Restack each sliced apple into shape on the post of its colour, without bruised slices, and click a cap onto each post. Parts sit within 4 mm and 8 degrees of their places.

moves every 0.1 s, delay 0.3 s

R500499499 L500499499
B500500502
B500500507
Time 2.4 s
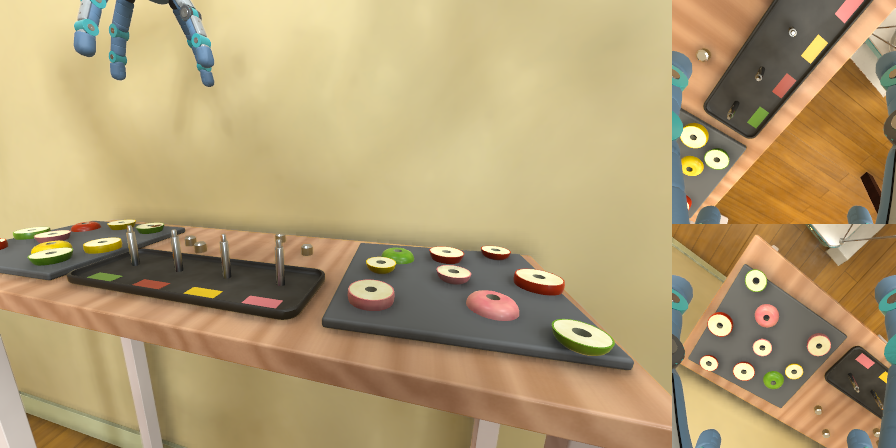C515 R540461301500600501408499539126t500427623i572500623m500572623r428500623e585423245 L447477343499600499592501460126t500573623i573500623m500427623r427500623e391436301 E523514

B501500516
B501500524
R498498499 L498498499 B501501531
L498498499 B502502537
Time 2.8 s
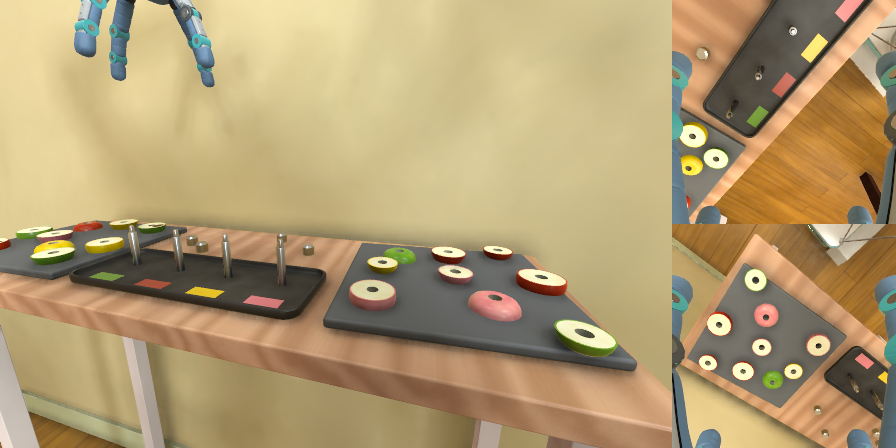C515 R540461301500600501408499539126t500427623i572500623m500572623r428500623e585423244 L447477343499600499592501460126t500573623i573500623m500427623r427500623e391436301 E523514

B503503543
B503505549
R499499500 B503506554
L499499499 B503508557
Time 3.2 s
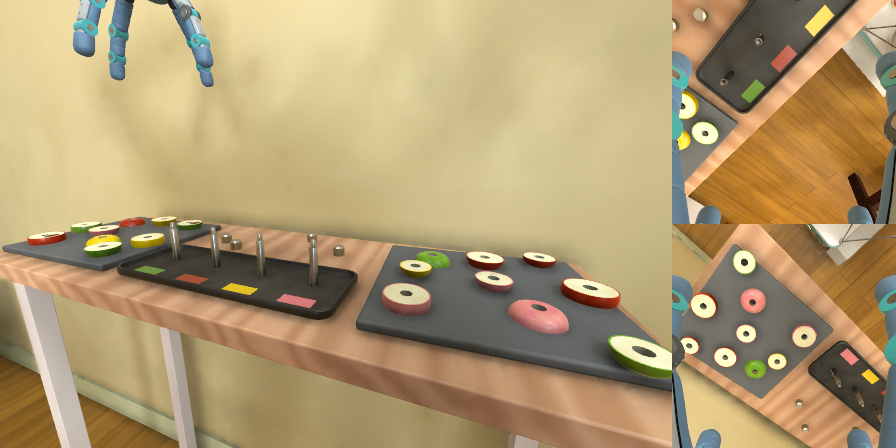C514 R540461301500600501408499539126t500427623i572500623m500572623r428500623e585423244 L447477343499600500592501460126t500573623i573500623m500427623r427500623e392436302 E523514

B503511560
B504513565
B504515568
L499499500 B505517570
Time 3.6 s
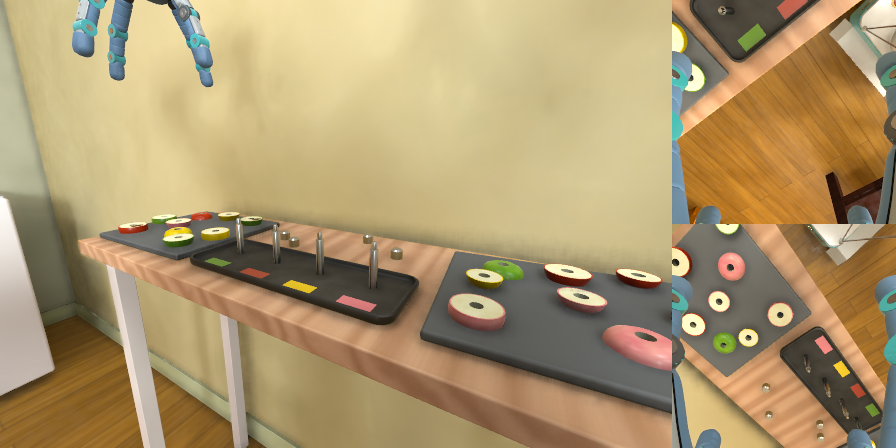C514 R540461301500600501408499540126t500427623i572500623m500572623r428500623e585423243 L447477343499600499592501460126t500573623i573500623m500427623r427500623e393436303 E523514

R500499500 B506520573
B507522573
B507525572
B508527573
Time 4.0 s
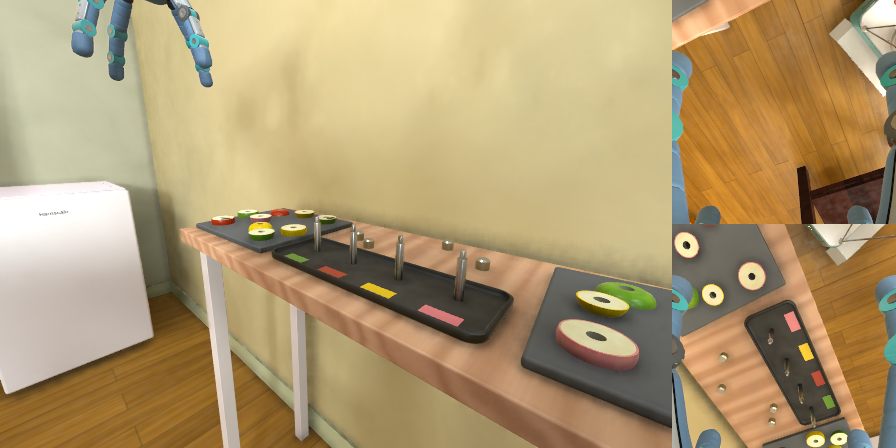C514 R540461301500600501408499539126t500427623i572500623m500572623r428500623e585423242 L446477343499600499592501460126t500573623i573500623m500427623r427500623e393436304 E523514

B509530568
B509533562
B509535559
B508537556
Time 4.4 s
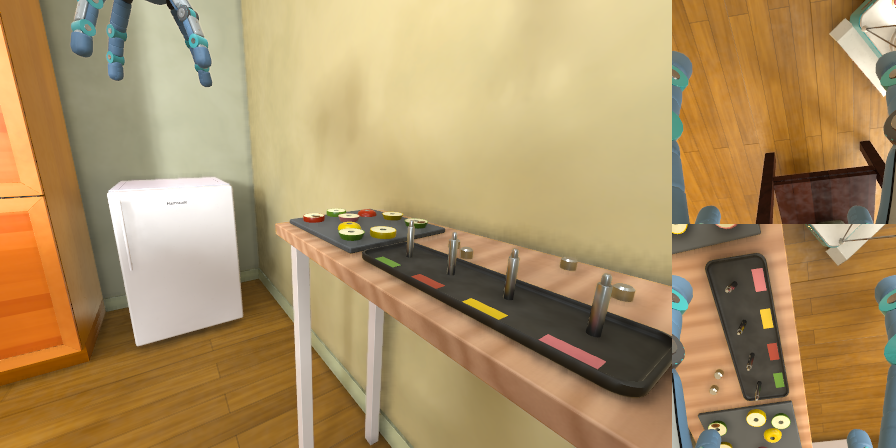C514 R540461301500600501408499539126t500427623i572500623m500572623r428500623e585423242 L446477343499600500592500460126t500573623i573500623m500427623r427500623e393436303 E523514

B507540552
B507542549
B506545545
B505546541
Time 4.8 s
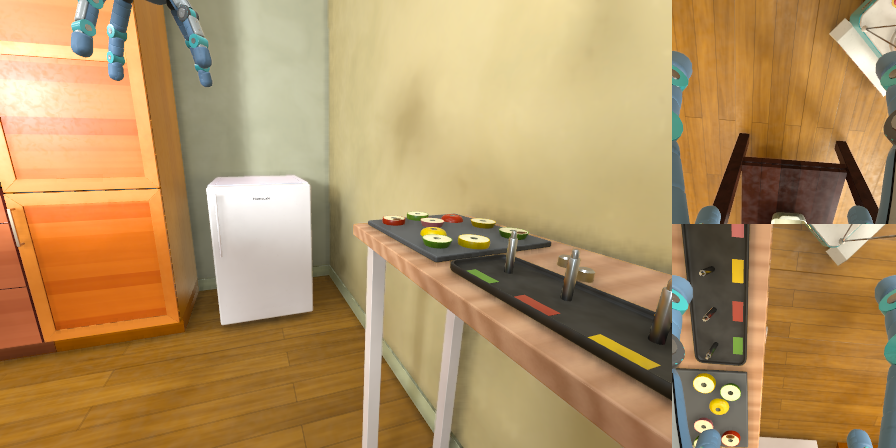C515 R540461301500600501408499539126t500427623i572500623m500572623r428500623e585423243 L446477343499600499592500460126t500573623i573500623m500427623r427500623e393436303 E523514

B505548535
L500498500 B504550528
L501499501 B503552523
B502554517
